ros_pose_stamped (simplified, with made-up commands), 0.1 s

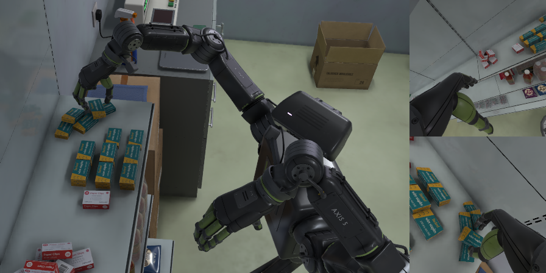R 550 -317 1300, 0 1 -100, 99 15 0, 46, tips 15 16 124, 24 77 126, 7 78 125, -10 40 66, -21 39 60. L 328 274 1470, 0 0 -100, -100 0 0, 96, tips 15 12 123, 21 -106 124, 4 -106 125, -13 -107 122, -28 -104 102. Base. Camera 559 797 2302, -21 -67 -72, -97 22 8
right_pose: {position: {x: 0.5499, y: -0.3168, z: 1.2996}, orientation: {x: -0.652, y: -0.758, z: -0.003, w: 0.004}}
right_gripper: {position: 0.0464}
right_thumb: {thumb_x: 0.0148, thumb_y: 0.0162, thumb_z: 0.1243}
right_index: {index_x: 0.0240, index_y: 0.0774, index_z: 0.1256}
right_middle: {middle_x: 0.0067, middle_y: 0.0778, middle_z: 0.1253}
right_ring: {ring_x: -0.0097, ring_y: 0.0403, ring_z: 0.0660}
right_little: {little_x: -0.0210, little_y: 0.0390, little_z: 0.0596}
left_pose: {position: {x: 0.3279, y: 0.2740, z: 1.4696}, orientation: {x: 0.707, y: -0.707, z: 0.000, w: 0.001}}
left_gripper: {position: 0.0960}
left_thumb: {thumb_x: 0.0150, thumb_y: 0.0120, thumb_z: 0.1231}
left_index: {index_x: 0.0211, index_y: -0.1056, index_z: 0.1242}
left_middle: {middle_x: 0.0040, middle_y: -0.1062, middle_z: 0.1253}
left_ring: {ring_x: -0.0126, ring_y: -0.1069, ring_z: 0.1215}
left_little: {little_x: -0.0282, little_y: -0.1044, little_z: 0.1022}
base: {forward: 0.0000, left: 0.0000, turn_left: 0.000}

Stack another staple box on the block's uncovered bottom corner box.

right_pose: {position: {x: 0.5502, y: -0.3171, z: 1.2813}, orientation: {x: -0.649, y: -0.761, z: -0.005, w: 0.007}}
right_gripper: {position: 0.0359}
right_thumb: {thumb_x: 0.0148, thumb_y: 0.0211, thumb_z: 0.1243}
right_index: {index_x: 0.0240, index_y: 0.0715, index_z: 0.1256}
right_middle: {middle_x: 0.0067, middle_y: 0.0728, middle_z: 0.1253}
right_little: {little_x: -0.0207, little_y: 0.0390, little_z: 0.0597}
left_pose: {position: {x: 0.3278, y: 0.2742, z: 1.4696}, orientation: {x: 0.707, y: -0.707, z: 0.001, w: 0.002}}
